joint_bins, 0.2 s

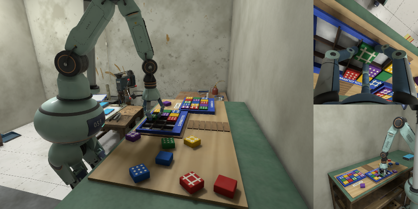R joints -15 27 132 -8 15 -67, 329 96 45, 0 0 -100, 1 100 0, 47, tips 0 -29 146, 29 16 146, -29 17 146. Torso joints 284. Base. Camera 600 -721 366, -27 92 -29, 96 27 -5

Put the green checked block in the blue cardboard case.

128 128 128 128 128 128 58 128 125 129 132 130 131 124 130 130 128 128 128 128
